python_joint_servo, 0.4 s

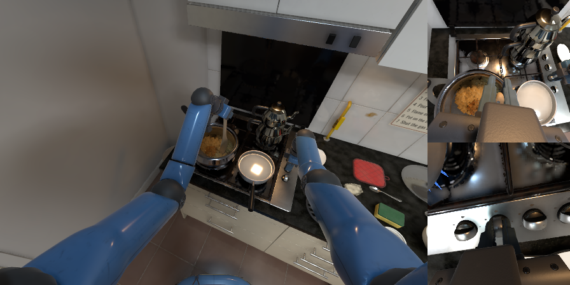R joints 17 46 29 0 -75 -82, 637 -384 87, -1 0 -100, 91 -41 -1, 16. L joints -19 41 78 15 -79 -18, 727 -60 366, 52 -44 -74, -64 -77 1, 14. Torso joints 839. Base. Head 0 50. Camera 106 1 911, 64 0 -77, 0 -100 0
right.servo_j([0.294, 0.802, 0.507, 0.000, -1.315, -1.439])
right.gripper.move(0.016)
left.servo_j([-0.325, 0.721, 1.366, 0.254, -1.384, -0.321])
left.gripper.move(0.014)
torso.move(0.839)
base.move(0.000, 0.000, 0.000)
head.move(0.001, 0.872)

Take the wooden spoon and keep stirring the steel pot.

right.servo_j([0.296, 0.819, 0.472, 0.001, -1.297, -1.437])
right.gripper.move(0.000)
left.servo_j([-0.327, 0.723, 1.360, 0.252, -1.382, -0.321])
left.gripper.move(0.000)
head.move(0.004, 0.871)
